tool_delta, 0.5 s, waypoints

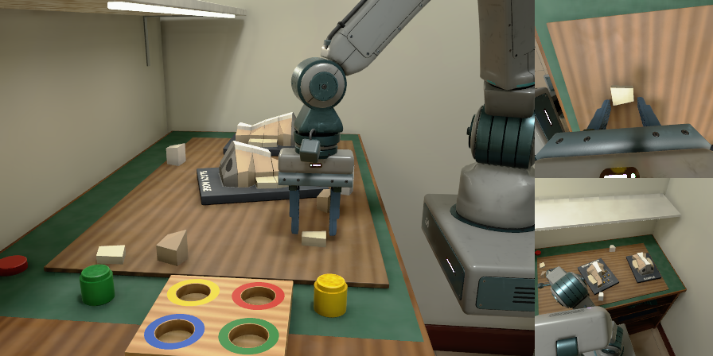R 72 304 717, 0 100 0, -99 0 11, 48. Base. Camera 334, 0 30 95, 100 0 0

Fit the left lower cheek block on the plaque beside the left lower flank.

R500498504500500501460 B500500500
